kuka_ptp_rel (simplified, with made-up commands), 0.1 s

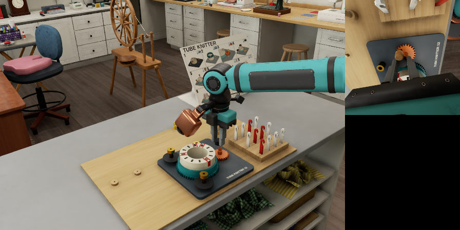R joints -18 -7 108 0 78 -76, 559 161 85, 0 0 -100, -100 -6 0, 23. Camera -83 839 674, 71 -54 -46, -62 -78 -5

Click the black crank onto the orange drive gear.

PTP_REL {A1 -0.04, A2 -0.01, A3 0.07, A4 0.00, A5 -0.06, A6 0.04}
GRIP(0.0)
